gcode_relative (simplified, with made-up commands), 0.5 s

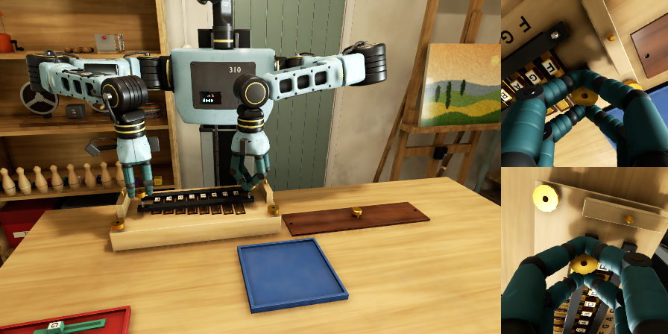R 457 -181 110, 0 0 -100, -93 -36 0, 0, tips 20 -2 129, 19 3 131, -19 2 129, -19 -4 130. L 417 72 109, 0 0 -100, 38 92 0, 0, tips 20 1 128, 19 -5 130, -19 -2 129, -19 4 129. Base. Camera 1083 46 442, -92 4 -40, 4 100 1

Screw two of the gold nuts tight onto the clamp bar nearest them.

T1 G91 G1 X-1.8 Y-0.3 Z-6.7 A0.0 B-0.1 C11.7 S0.0
T2 G91 G1 X-2.1 Y-0.2 Z-5.5 A0.1 B-0.2 C10.8 S0.0
